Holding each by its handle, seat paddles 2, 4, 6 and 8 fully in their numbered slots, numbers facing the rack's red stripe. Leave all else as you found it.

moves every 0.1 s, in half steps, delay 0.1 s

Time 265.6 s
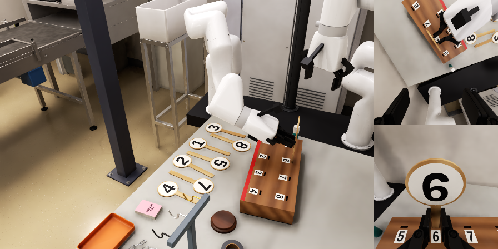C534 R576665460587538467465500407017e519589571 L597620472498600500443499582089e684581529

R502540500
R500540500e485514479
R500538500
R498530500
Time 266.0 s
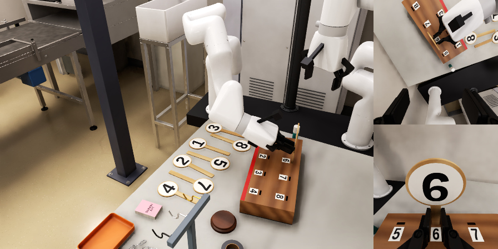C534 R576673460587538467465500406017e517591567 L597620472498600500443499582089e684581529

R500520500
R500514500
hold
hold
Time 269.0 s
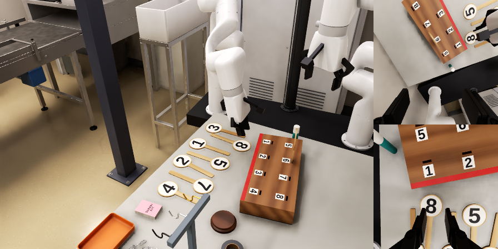C534 R541678498521597492446505416034e533580601 L597620472498600500443499582089e684581529

R467522544521504536500
R470526540521506536500
R475528535521506536500
R484526524519504533500
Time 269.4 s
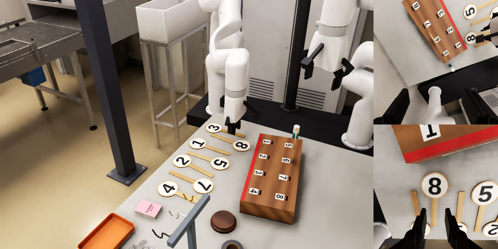C534 R535682506497600505442502419034e535580602 L597620472498600500443499582089e684581529

R488524514516504527500
R493520509513504520500
R497514504508502515500
R500506500
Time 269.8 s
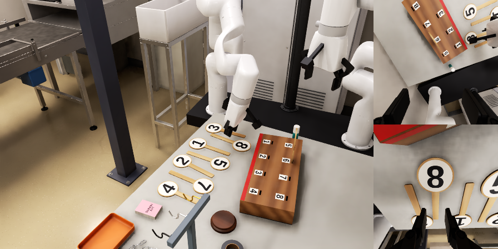C534 R532687509480597516439501421034e532581596 L597620472498600500443499582089e684581529

hold
hold
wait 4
R502514502
R502526502500500498500
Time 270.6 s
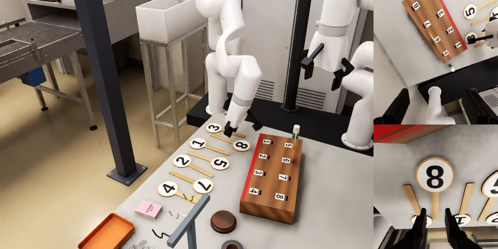C534 R532687509478596516439500421034e531581594 L597620472498600500443499582089e684581529

R502538502
R498536500498500498500
R500534502
R498526502
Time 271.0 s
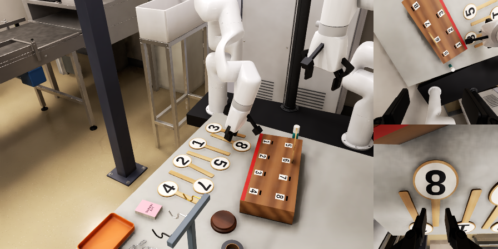C534 R532693509479596517439501421034e530581591 L597620472498600500443499582089e684581529

R500516500
R498510502
hold
hold
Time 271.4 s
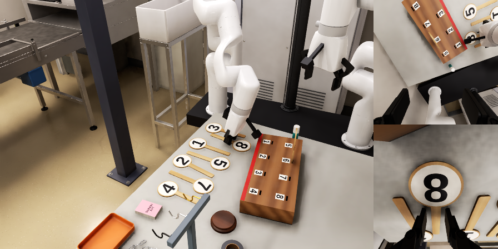C534 R532697510479597516439500421034e529582589 L597620472498600500443499582089e684581529

hold
R500502502500500500490
R500502502500500500490
R500502502500500500490
R500504502500500500474
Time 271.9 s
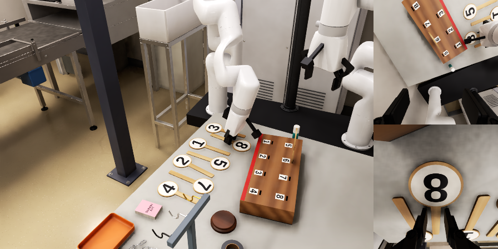C534 R532697510479597516439500421031e529582589 L597620472498600500443499582089e684581529

hold
hold
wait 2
R498500500
R500492500
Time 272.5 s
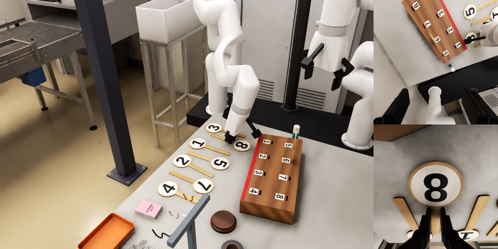C534 R532697510480597515439500421017e529582589 L597620472498600500443499582089e684581529

R500478500
R500460500
R500456500
R500462500
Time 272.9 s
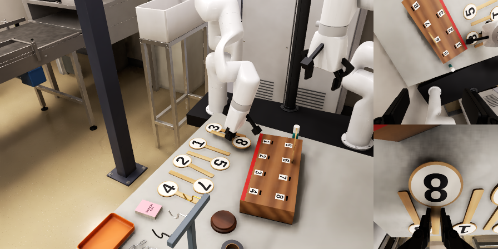C534 R532693510479597515439500420017e530581592 L597620472498600500443499582089e684581529

R500474500
R500488500
hold
hold
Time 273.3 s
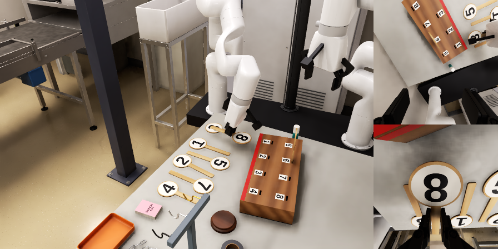C534 R532687510480597515439500421017e532581595 L597620472498600500443499582089e684581529

hold
R501486496497498493500
R503474492492498485500
R507458483486496476500
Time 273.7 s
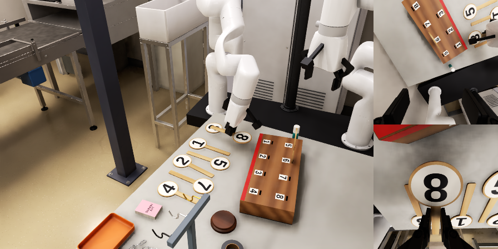C534 R532687510481597515440500420017e532581596 L597620472498600500443499582089e684581529

R510454473482496469500
R513448457481494465500
R517448444481494465500
R520452432481494465500
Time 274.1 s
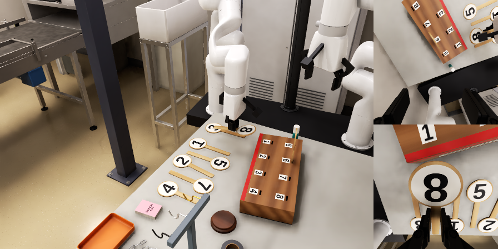C534 R535676503503600502443503418017e535580603 L597620472498600500443499582089e684581529

R526454423481496465500
R527458417481496463500
R528460407479494462500
R529464401479494464500
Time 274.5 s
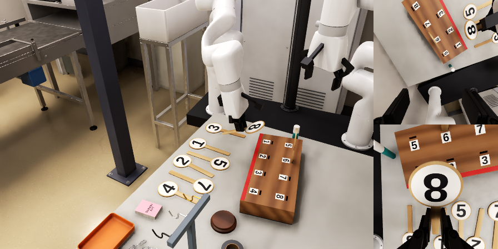C534 R540667487527596490447506415017e531580598 L597620472498600500443499582089e684581529

R532466398479494464500
R532468396479496464500
R532472394479496464500
R532478394479494462500
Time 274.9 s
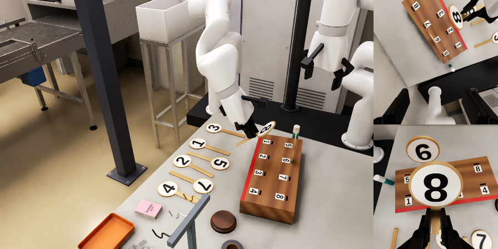C534 R546660467549584478452506412017e524583585 L597620472498600500443499582089e684581529

R532480394479494462500
R530484397479496462500e451546422
R531488400479496464500
R528492407481496465500
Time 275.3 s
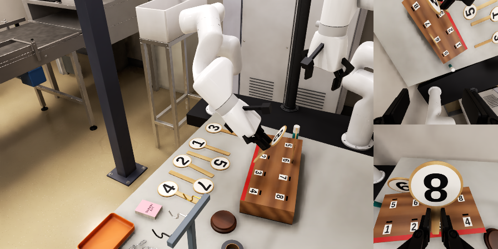C534 R552656446569566471457505410017e516590569 L597620472498600500443499582089e684581529

R527496413481494465500
R526500419479494462500
R525506429479496462500
R519510440483496467500
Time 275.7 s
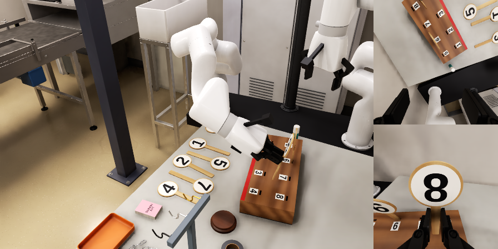C534 R558656428584543467462502407017e508603554 L597620472498600500443499582089e684581529

R514516449486498474500
R510524463491498482500
R507526479
R503516490499500496500
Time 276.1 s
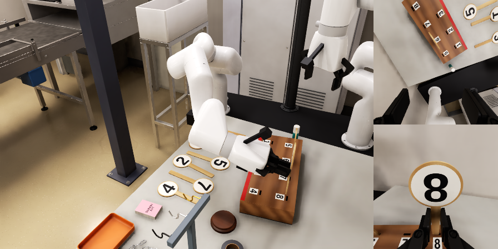C534 R560659420590528466464500407017e505617544 L597620472498600500443499582089e684581529

hold
hold
R500500500
hold
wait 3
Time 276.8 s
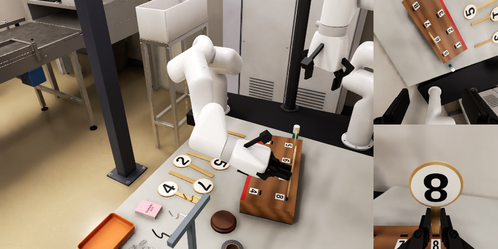C534 R560661419590526465464500407017e504619543 L597620472498600500443499582089e684581529

hold
R500506500
R500512500
R500514500
R500510500
R498508498
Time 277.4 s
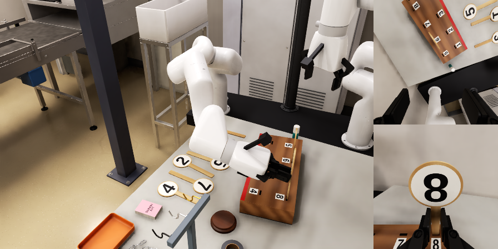C534 R560662419590526466464500407017e504620542 L597620472498600500443499582089e684581529

R500508500
R500510500
R500506500
hold
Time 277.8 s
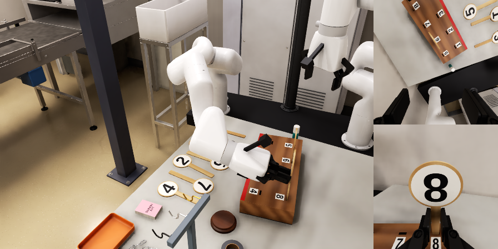C534 R560664418590526465464500407017e504621542 L597620472498600500443499582089e684581529

R500502500
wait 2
R500512500
R500526500
R500540500
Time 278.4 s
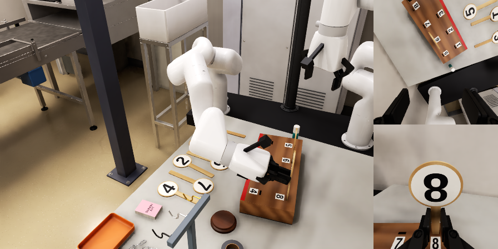C534 R560665418590526465464500407017e504621542 L597620472498600500443499582089e684581529

R500542500
R500536500
R500530500
R500520500
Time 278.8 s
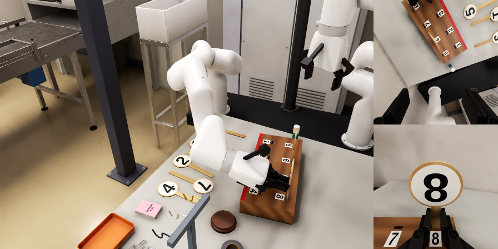C534 R560673418590526466464500407017e503625540 L597620472498600500443499582089e684581529

R500514500
R500508500
hold
hold
R500504500500500502517
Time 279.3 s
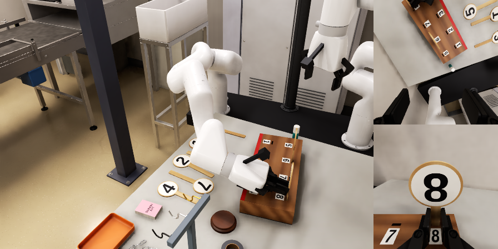C534 R560676418590525466464500407017e503626540 L597620472498600500443499582089e684581529

hold
hold
hold
hold
